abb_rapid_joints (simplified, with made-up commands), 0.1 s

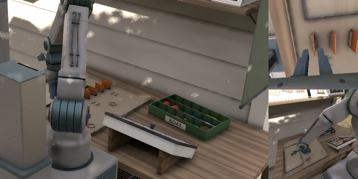R joints -33 26 21 116 -14 40 -27, 337 346 86, 0 0 -100, 100 1 0, 17. Torso joints 477. Base. Camera -867 -868 895, 76 51 -41, 58 -81 7
MoveAbsJ [-33.4,26.1,21.5,116.2,-14.2,40.3,-26.9], v10, fine, tool0;
g_MoveTo 16.9;
Set_torso [476.9];
Set_base [0.0,0.0,0.0];

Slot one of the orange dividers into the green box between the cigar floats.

MoveAbsJ [-34.0,27.9,20.7,116.5,-15.2,38.2,-26.1], v80, fine, tool0;
